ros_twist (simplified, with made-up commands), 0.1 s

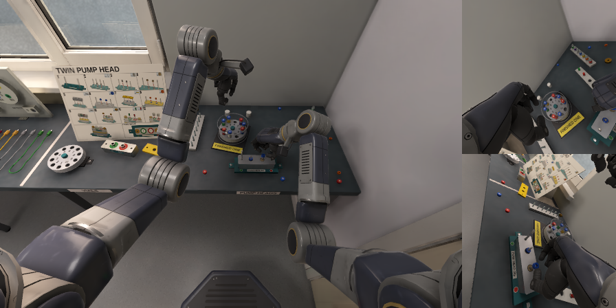R 545 -121 73, 0 0 -100, 62 79 0, 9, tips 17 29 106, 18 64 108, 6 43 74, -9 40 66, -22 39 59. L 633 10 252, 0 1 -100, -91 40 1, 12, tips 18 -28 106, 18 -66 108, 7 -44 74, -10 -40 66, -21 -39 60. Base. Head 0 52. Camera 110 0 636, 61 0 -79, 0 -100 0

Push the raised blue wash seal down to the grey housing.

right_twist: {linear: {x: 0.000, y: 0.000, z: 0.000}, angular: {x: 0.00, y: 0.00, z: 0.00}}
right_gripper: {position: 0.004}
right_thumb: {thumb_x: 0.001, thumb_y: 0.052, thumb_z: 0.000}
right_index: {index_x: 0.004, index_y: -0.046, index_z: 0.002}
right_middle: {middle_x: 0.000, middle_y: 0.000, middle_z: 0.000}
right_ring: {ring_x: 0.000, ring_y: 0.000, ring_z: 0.000}
right_little: {little_x: 0.000, little_y: 0.000, little_z: 0.000}
left_twist: {linear: {x: 0.000, y: 0.000, z: 0.000}, angular: {x: 0.00, y: 0.00, z: 0.00}}
left_gripper: {position: 0.013}
left_thumb: {thumb_x: 0.000, thumb_y: 0.000, thumb_z: 0.000}
left_index: {index_x: 0.000, index_y: 0.000, index_z: 0.000}
left_middle: {middle_x: 0.000, middle_y: 0.000, middle_z: 0.000}
left_ring: {ring_x: 0.000, ring_y: 0.000, ring_z: 0.000}
left_little: {little_x: 0.000, little_y: 0.000, little_z: 0.000}
cmd_vel: {linear: {x: 0.000, y: 0.000}, angular: {z: 0.00}}
head: {pan: 0.00, tilt: 0.00}
